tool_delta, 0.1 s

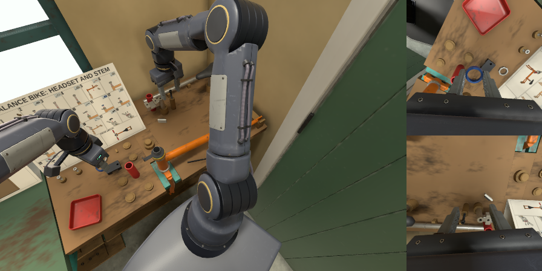R -130 551 568, 0 100 0, -74 0 -68, 58. L -332 579 266, 0 100 0, -90 0 43, 33. Base. Camera 1513, 0 84 55, 100 0 0

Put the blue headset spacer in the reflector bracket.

R500500500 L468463470500500500489 B500500500
